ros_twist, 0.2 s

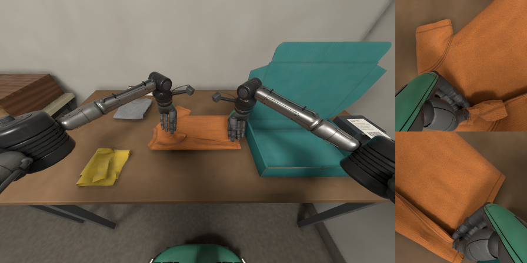R 538 -149 29, -53 0 -85, 85 -1 -53, 0, tips 15 42 125, 22 54 126, 4 52 125, -13 51 122, -29 52 110. L 585 113 30, -52 0 -85, -85 0 52, 0, tips 14 -41 124, 22 -53 126, 4 -52 125, -13 -51 122, -28 -51 110. Base. Head 0 35. Camera 164 0 452, 70 0 -71, 0 -100 0

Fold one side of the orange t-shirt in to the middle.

right_twist: {linear: {x: 0.000, y: 0.000, z: 0.000}, angular: {x: 0.00, y: 0.00, z: 0.00}}
right_gripper: {position: 0.022}
right_thumb: {thumb_x: -0.007, thumb_y: -0.109, thumb_z: 0.019}
right_index: {index_x: 0.007, index_y: 0.081, index_z: 0.009}
right_middle: {middle_x: -0.001, middle_y: 0.059, middle_z: 0.006}
right_ring: {ring_x: 0.004, ring_y: 0.032, ring_z: -0.001}
right_little: {little_x: 0.005, little_y: 0.032, little_z: -0.005}
left_twist: {linear: {x: 0.000, y: 0.000, z: 0.000}, angular: {x: 0.00, y: 0.00, z: 0.00}}
left_gripper: {position: 0.020}
left_thumb: {thumb_x: -0.007, thumb_y: 0.105, thumb_z: 0.022}
left_index: {index_x: 0.003, index_y: -0.080, index_z: 0.010}
left_middle: {middle_x: -0.001, middle_y: -0.049, middle_z: 0.006}
left_ring: {ring_x: 0.003, ring_y: -0.028, ring_z: -0.006}
left_little: {little_x: 0.006, little_y: -0.050, little_z: -0.002}
cmd_vel: {linear: {x: 0.000, y: 0.000}, angular: {z: 0.00}}
head: {pan: 0.00, tilt: 0.00}
